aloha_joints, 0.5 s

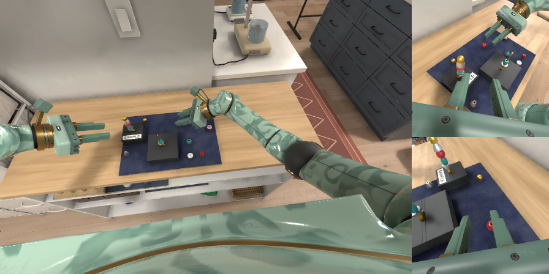R joints 38 8 -43 60 -117 57 -82, 530 39 64, 22 80 -55, 97 -25 2, 33. L joints 16 69 -34 107 120 -43 132, 434 269 169, 41 -71 -58, -87 -49 -1, 34. Torso joints 448. Base. Camera 101 -9 620, 51 -7 -86, -13 -99 0
[0.284, 1.206, -0.600, 1.872, 2.100, -0.748, 2.308, 0.31, 0.663, 0.134, -0.747, 1.046, -2.045, 0.995, -1.429, 0.30, 0.448, 0.000, 0.000, 0.000]

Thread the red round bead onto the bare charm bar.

[0.284, 1.203, -0.600, 1.869, 2.101, -0.750, 2.306, 0.31, 0.686, 0.106, -0.729, 0.953, -2.018, 0.962, -1.469, 0.30, 0.449, 0.000, 0.000, 0.000]
